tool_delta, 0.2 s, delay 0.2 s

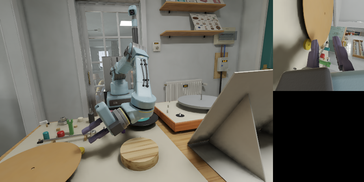R -147 205 348, -84 40 -37, -34 -91 -23, 26. Base. Camera 287, -1 19 98, 100 5 0

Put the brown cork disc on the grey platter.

R506491519502497508500 B500500500
